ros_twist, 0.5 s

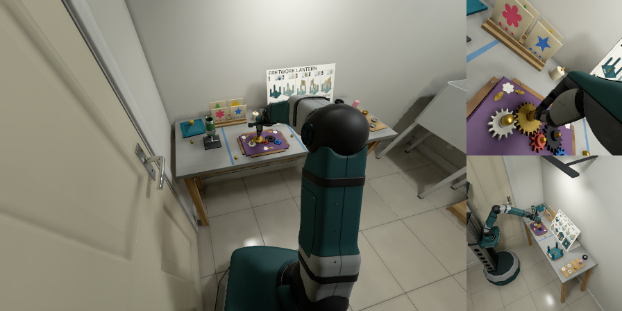R 673 138 56, 2 0 -100, 98 20 2, 0, tips 15 40 124, 17 51 125, 6 44 69. Base. Head 8 49. Camera 15 183 623, 65 9 -75, 13 -99 0

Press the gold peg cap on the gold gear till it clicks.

twist: {linear: {x: 0.002, y: 0.000, z: 0.017}, angular: {x: 0.00, y: 0.00, z: 0.00}}
gripper: {position: 0.009}
thumb: {thumb_x: -0.003, thumb_y: -0.038, thumb_z: 0.004}
index: {index_x: -0.006, index_y: 0.046, index_z: 0.006}
middle: {middle_x: 0.000, middle_y: 0.000, middle_z: 0.008}
cmd_vel: {linear: {x: 0.000, y: 0.000}, angular: {z: 0.000}}
head: {pan: 0.00, tilt: 0.00}
